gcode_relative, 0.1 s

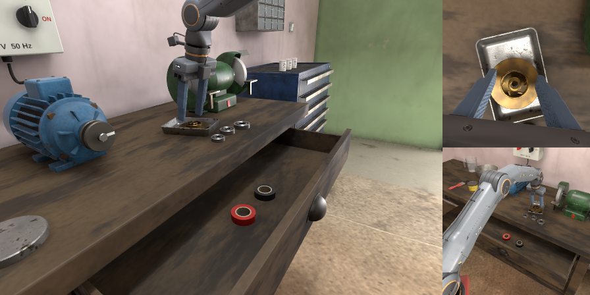R 609 640 216, 20 18 -96, 67 -75 0, 64. Camera -143 657 409, 91 -13 -39, -16 -99 -5

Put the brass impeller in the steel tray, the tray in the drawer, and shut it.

G91 G1 X0.6 Y0.2 Z-0.1 A-0.1 B0.2 C3.9 S64.3
